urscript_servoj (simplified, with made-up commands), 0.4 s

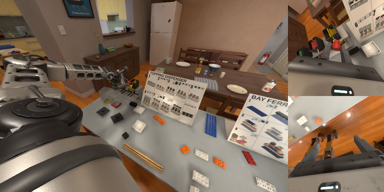R joints 103 79 -97 143 -84 91 -116, 271 -260 260, 0 0 -100, 0 -100 0, 110. L joints 62 95 -83 91 -107 23 -23, 462 598 209, 72 18 -67, -31 -78 -54, 30. Torso joints 473. Base. Head 45 38. Camera 101 61 578, 56 56 -61, 71 -71 0
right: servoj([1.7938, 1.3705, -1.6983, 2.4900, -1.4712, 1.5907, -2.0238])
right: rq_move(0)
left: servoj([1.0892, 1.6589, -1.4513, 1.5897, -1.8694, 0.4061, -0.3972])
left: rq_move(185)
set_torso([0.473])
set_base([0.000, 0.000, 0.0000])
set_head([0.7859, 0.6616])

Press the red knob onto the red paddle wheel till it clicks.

left: servoj([1.0608, 1.6803, -1.4932, 1.4811, -1.5638, 0.3029, -0.4020])
left: rq_move(255)
set_base([0.000, 0.000, 0.0001])
